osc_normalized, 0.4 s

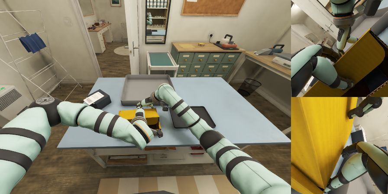R 587 -53 61, 30 -1 -95, 3 100 0, 81, tips 12 -7 104, 17 85 105, 4 86 105. L 473 -17 116, 36 0 -93, -93 -2 -36, 53, tips 13 -6 105, 18 -71 105, 4 -71 105. Base. Head -5 34. Camera 163 -8 553, 73 -7 -68, -9 -100 1

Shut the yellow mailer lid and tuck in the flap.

[0.000, 0.000, 0.000, 0.000, 0.000, 0.000, -0.99, 0.000, 0.000, 0.000, 0.001, 0.008, -0.008, 0.000, 0.000, 0.000, -0.027, -0.002, -0.065, -0.003, -0.030, -0.001, 0.09, 0.002, -0.007, -0.001, 0.000, 0.000, 0.000, 0.000, 0.000, 0.000, 0.000, 0.000, 0.000, 0.000, 0.000]
